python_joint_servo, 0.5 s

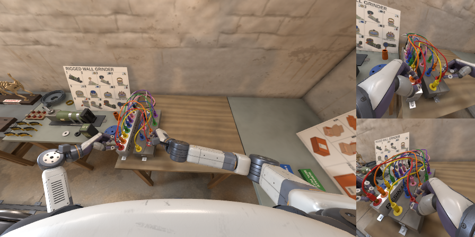R joints 34 19 -78 110 -3 -50 107, 422 152 91, 1 74 -67, 100 4 6, 1, tips 17 35 124, 18 59 125, 7 45 63, -10 43 56, -22 41 51. L joints -14 13 37 114 77 -84 -1, 390 305 113, 5 -78 -62, -100 -4 -4, 2, tips 16 -34 124, 18 -58 125, 7 -46 63, -10 -43 56, -22 -42 51. Torso joints 811. Base. Head 0 52. Camera 123 -1 656, 62 0 -78, 0 -100 0
right.servo_j([0.587, 0.337, -1.354, 1.913, -0.056, -0.879, 1.864])
right.gripper.move(0.001)
right.move_thumb(0.017, 0.035, 0.124)
right.move_index(0.018, 0.059, 0.125)
right.move_middle(0.007, 0.045, 0.063)
right.move_ring(-0.010, 0.043, 0.056)
right.move_little(-0.022, 0.041, 0.051)
left.servo_j([-0.237, 0.225, 0.647, 1.990, 1.342, -1.462, -0.020])
left.gripper.move(0.002)
left.move_thumb(0.016, -0.034, 0.124)
left.move_index(0.018, -0.058, 0.125)
left.move_middle(0.007, -0.046, 0.063)
left.move_ring(-0.010, -0.043, 0.056)
left.move_little(-0.022, -0.042, 0.051)
torso.move(0.811)
base.move(0.000, 0.000, 0.000)
head.move(0.000, 0.901)

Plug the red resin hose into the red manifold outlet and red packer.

right.servo_j([0.545, 0.318, -1.337, 1.903, -0.114, -0.911, 1.884])
right.gripper.move(0.000)
right.move_thumb(0.016, 0.059, 0.114)
right.move_index(0.020, 0.032, 0.112)
right.move_little(-0.021, 0.041, 0.051)
left.servo_j([-0.242, 0.272, 0.609, 1.949, 1.379, -1.444, -0.053])
left.gripper.move(0.000)
left.move_thumb(0.017, -0.060, 0.113)
left.move_index(0.020, -0.033, 0.113)
left.move_little(-0.021, -0.042, 0.051)
head.move(-0.002, 0.900)
